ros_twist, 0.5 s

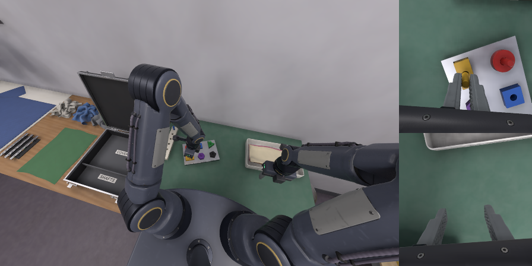R 303 -244 956, 0 0 -100, 0 -100 0, 54. L 370 159 879, 0 19 -98, 100 -1 0, 11. Base. Head 14 54. Camera 43 17 1577, 57 14 -81, 24 -97 0

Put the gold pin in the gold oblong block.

right_twist: {linear: {x: 0.000, y: 0.000, z: 0.000}, angular: {x: 0.00, y: 0.00, z: 0.00}}
right_gripper: {position: 0.054}
left_twist: {linear: {x: 0.001, y: 0.002, z: -0.010}, angular: {x: 0.00, y: 0.00, z: 0.00}}
left_gripper: {position: 0.000}
cmd_vel: {linear: {x: 0.000, y: 0.000}, angular: {z: 0.000}}
head: {pan: 0.00, tilt: 0.00}
